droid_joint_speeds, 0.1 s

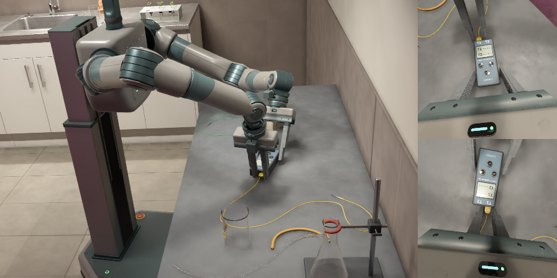R joints -61 135 37 96 -61 50 -49, 628 -332 27, 4 19 -98, 98 -18 0, 25. L joints 64 -2 -57 70 -105 82 -41, 639 -205 22, -11 -56 -82, -98 18 0, 73. Torso joints 666. Base. Camera 863 -1674 868, -25 85 -46, 97 24 -9

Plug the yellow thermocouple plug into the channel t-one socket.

[0.06, -0.03, 0.00, 0.01, 0.02, 0.06, -0.03, 0.72, 0.00, 0.06, 0.02, 0.06, 0.02, 0.03, 0.01, 0.28, 0.000, 0.000, 0.000, 0.00]
